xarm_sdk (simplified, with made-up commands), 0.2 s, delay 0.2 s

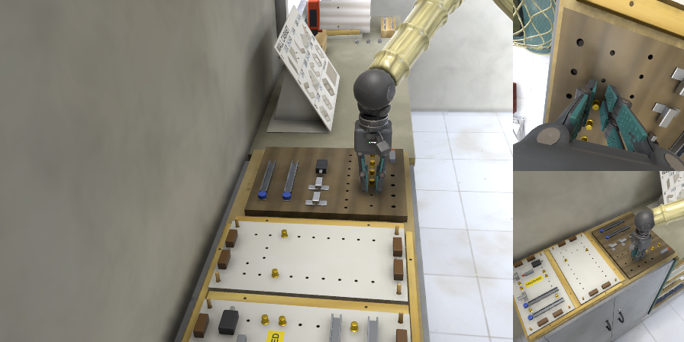R 609 -279 54, 0 0 -100, 99 -15 0, 18. Base. Camera 770 837 777, 8 -85 -52, -100 -4 -9
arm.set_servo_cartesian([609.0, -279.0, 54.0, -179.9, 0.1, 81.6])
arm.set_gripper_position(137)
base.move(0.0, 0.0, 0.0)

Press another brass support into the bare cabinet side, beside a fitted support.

arm.set_servo_cartesian([609.2, -279.6, 58.6, -179.9, 0.2, 81.6])
arm.set_gripper_position(2)
base.move(0.1, 0.0, 0.0)
